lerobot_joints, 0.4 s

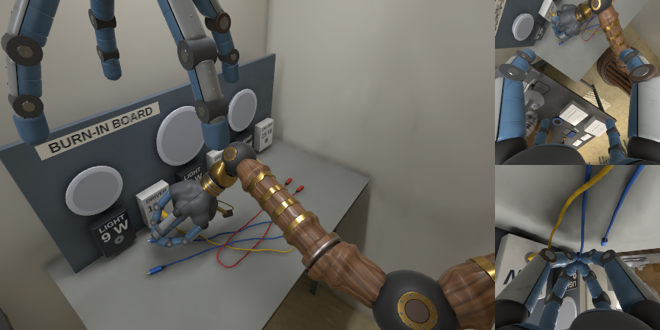R joints -60 60 71 76 -10 -84 -118, 813 249 59, 31 68 -67, -45 72 52, 5, tips 0 -15 178, 16 6 178, 1 10 175, -10 -1 176. L joints 56 117 -67 95 -60 108 -41, 618 280 501, 0 0 -100, 0 -100 0, 195, tips 0 110 179, 110 0 179, 0 -110 179, -110 0 179. Torso joints 247. Camera 347 397 616, 57 -55 -60, -68 -73 2
{"right_j1.pos": -60.3, "right_j2.pos": 59.9, "right_j3.pos": 71.2, "right_j4.pos": 76.4, "right_j5.pos": -10.0, "right_j6.pos": -84.1, "right_j7.pos": -117.8, "right_grip.pos": 3, "right_thumb_x.pos": 0.0, "right_thumb_y.pos": -14.6, "right_thumb_z.pos": 178.2, "right_index_x.pos": 16.2, "right_index_y.pos": 5.6, "right_index_z.pos": 178.1, "right_middle_x.pos": 0.6, "right_middle_y.pos": 10.3, "right_middle_z.pos": 175.3, "right_ring_x.pos": -10.0, "right_ring_y.pos": -1.3, "right_ring_z.pos": 175.9, "left_j1.pos": 55.8, "left_j2.pos": 116.7, "left_j3.pos": -67.2, "left_j4.pos": 94.6, "left_j5.pos": -60.1, "left_j6.pos": 108.0, "left_j7.pos": -40.9, "left_grip.pos": 100, "left_thumb_x.pos": 0.0, "left_thumb_y.pos": 109.8, "left_thumb_z.pos": 178.8, "left_index_x.pos": 109.8, "left_index_y.pos": 0.0, "left_index_z.pos": 178.8, "left_middle_x.pos": 0.0, "left_middle_y.pos": -109.9, "left_middle_z.pos": 178.8, "left_ring_x.pos": -109.8, "left_ring_y.pos": 0.0, "left_ring_z.pos": 178.8, "t1.pos": 246.7}

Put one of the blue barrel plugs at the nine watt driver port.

{"right_j1.pos": -62.8, "right_j2.pos": 59.9, "right_j3.pos": 73.4, "right_j4.pos": 88.6, "right_j5.pos": -13.7, "right_j6.pos": -85.2, "right_j7.pos": -112.1, "right_grip.pos": 0, "right_thumb_x.pos": 0.0, "right_thumb_y.pos": -6.5, "right_thumb_z.pos": 173.1, "right_index_x.pos": 3.0, "right_index_y.pos": -0.4, "right_index_z.pos": 171.0, "right_middle_x.pos": -0.5, "right_middle_y.pos": 4.2, "right_middle_z.pos": 171.3, "right_ring_x.pos": -2.7, "right_ring_y.pos": -0.4, "right_ring_z.pos": 170.9, "left_j1.pos": 55.8, "left_j2.pos": 116.7, "left_j3.pos": -67.2, "left_j4.pos": 94.7, "left_j5.pos": -60.2, "left_j6.pos": 107.9, "left_j7.pos": -40.9, "left_grip.pos": 100, "left_thumb_x.pos": 0.0, "left_thumb_y.pos": 109.8, "left_thumb_z.pos": 178.8, "left_index_x.pos": 109.8, "left_index_y.pos": 0.0, "left_index_z.pos": 178.8, "left_middle_x.pos": 0.0, "left_middle_y.pos": -109.9, "left_middle_z.pos": 178.8, "left_ring_x.pos": -109.8, "left_ring_y.pos": 0.0, "left_ring_z.pos": 178.8, "t1.pos": 247.4}
